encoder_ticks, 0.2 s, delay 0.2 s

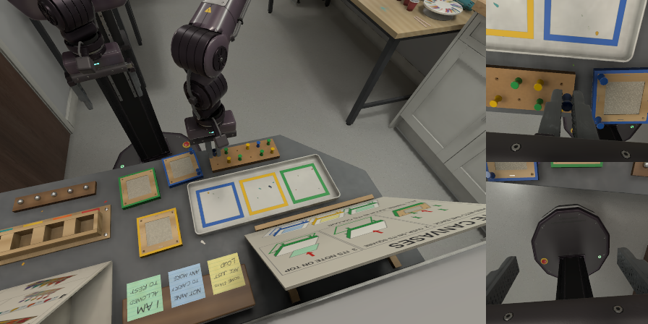R joints 133 -1 -127 126 -37 17 -150, 308 1 996, 0 0 -100, 0 -100 0, 110. L joints 93 35 -117 91 -65 2 -44, 497 185 894, 0 0 -100, -17 -99 0, 10. Torso joints 794. Base. Camera 873 77 1415, -50 26 -83, 43 90 2
3558,2034,606,3476,1623,2239,344,110,3111,2445,715,3087,1311,2069,1552,10,794,0,0,2048

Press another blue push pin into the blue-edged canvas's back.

3556,2032,605,3475,1623,2237,345,110,3061,2293,751,3024,1302,2054,1646,0,795,0,0,2048
